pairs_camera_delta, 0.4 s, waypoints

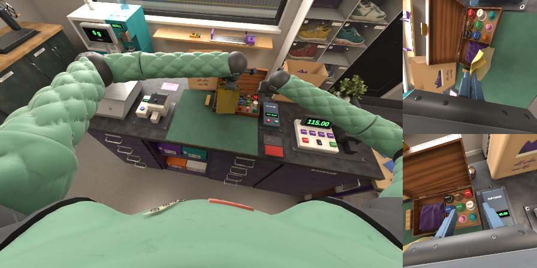R 368 -244 857, 11 -5 99, 98 17 -10, 59. L 148 -253 758, 10 3 99, -16 99 -1, 3. Base. Head 0 58. Camera 1679, 0 -52 -85

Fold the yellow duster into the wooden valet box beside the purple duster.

L: position x=+0 y=+0 z=+0 rotation rx=-0.1 ry=+0.0 rz=+0.0 grip=-1
